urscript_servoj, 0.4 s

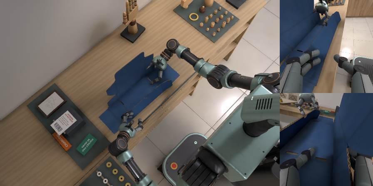R joints 37 2 46 67 -88 -22, 590 -43 24, -1 91 -41, 97 11 22, 59, tips 0 -38 145, 12 39 147, -12 38 146. L joints -4 27 107 75 -73 15, 465 177 44, 31 -76 -57, -95 -26 -17, 34, tips 0 28 145, 12 -25 145, -12 -22 145. Torso joints 682. Base. Camera 158 432 1402, 27 -26 -93, -71 -71 -1
servoj([0.6380, 0.0353, 0.7956, 1.1730, -1.5439, -0.3839]) # right
rq_move(136) # right
set_thumb([0.000, -0.038, 0.145]) # right
set_index([0.012, 0.039, 0.147]) # right
set_middle([-0.012, 0.038, 0.146]) # right
servoj([-0.0714, 0.4643, 1.8618, 1.3124, -1.2728, 0.2585]) # left
rq_move(185) # left
set_thumb([0.000, 0.028, 0.145]) # left
set_index([0.012, -0.025, 0.145]) # left
set_middle([-0.012, -0.022, 0.145]) # left
set_torso([0.682])
set_base([0.000, 0.000, 0.0000])

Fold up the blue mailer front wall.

servoj([0.6263, 0.0314, 0.7748, 1.1591, -1.5131, -0.4311]) # right
rq_move(122) # right
set_thumb([0.000, -0.047, 0.146]) # right
set_index([0.012, 0.034, 0.147]) # right
set_middle([-0.012, 0.038, 0.147]) # right
servoj([-0.0491, 0.3276, 1.8943, 1.1463, -1.3269, 0.2957]) # left
rq_move(217) # left
set_thumb([0.000, 0.017, 0.143]) # left
set_index([0.012, -0.018, 0.145]) # left
set_middle([-0.012, -0.018, 0.145]) # left
set_torso([0.681])
set_base([0.000, 0.000, -0.0004])
